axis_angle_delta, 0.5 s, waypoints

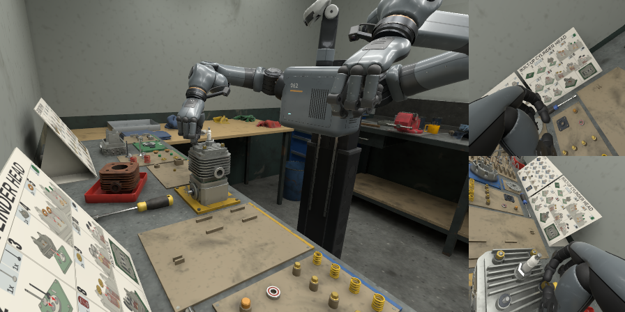R 574 -83 179, -1 -1 -100, 81 58 -2, 0, tips 17 36 107, 25 57 109, 6 44 66, -13 41 59. L 539 375 318, 0 0 -100, -100 0 0, 6, tips 17 -30 108, 25 -62 109, 6 -44 75, -13 -40 66. Base. Camera 977 583 379, -62 -73 -29, -77 64 4

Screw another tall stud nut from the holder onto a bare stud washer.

right position: -0.4 -0.1 -0.2; rotation: 0.00 -0.02 -1.00 53.3; thumb: 0.2 0.7 -0.4; index: -0.1 -0.9 -0.5; middle: 0.0 0.1 -0.2; ring: 0.0 0.2 -0.2
left position: 0.0 -0.1 0.0; gripper: 0.6; thumb: 0.0 0.0 0.0; index: 0.0 0.1 0.0; middle: 0.0 0.1 0.0; ring: 0.0 0.0 -0.1
base: 0.0 0.0 0.0
